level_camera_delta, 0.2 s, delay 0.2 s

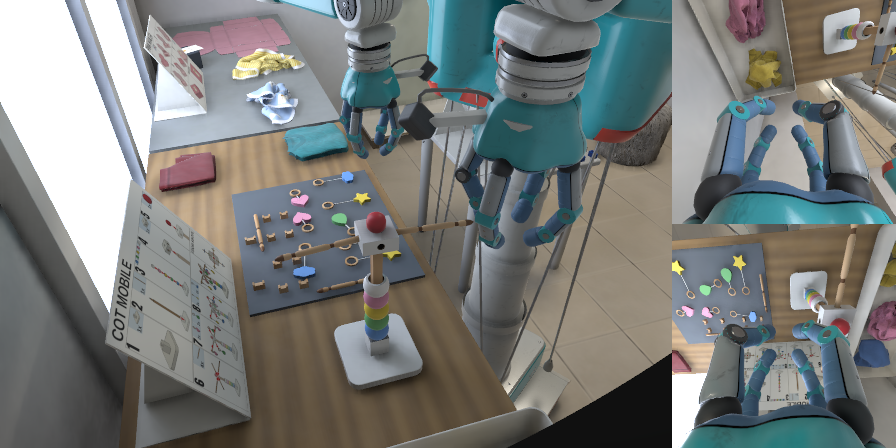R 34 377 673, 1 100 0, -56 0 -83, 30, tips 0 -22 123, 22 0 124, 0 22 124, -22 0 123. L 139 276 340, 0 100 0, -73 0 68, 30, tips 0 22 123, 22 0 123, 0 -22 123, -22 0 123. Base. Camera 771, -4 62 78, 100 6 0

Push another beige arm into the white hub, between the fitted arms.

R481501518500500501499t500500500i500500500m500500500r500500499 L500500500500500500501i500500500m500500500r500500500 B500500500
